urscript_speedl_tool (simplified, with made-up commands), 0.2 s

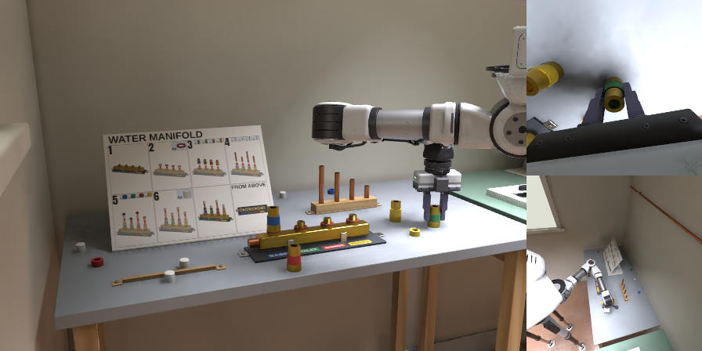R 450 442 1299, 0 100 0, 100 0 1, 30. Base. Camera 1292, 0 24 97, 100 2 0

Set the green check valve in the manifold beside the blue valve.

speedl(in_tool([-0.006, -0.025, -0.099, 0.00, 0.00, 0.00]), a=5)
rq_move(255)
set_base([0.000, 0.000, 0.00])
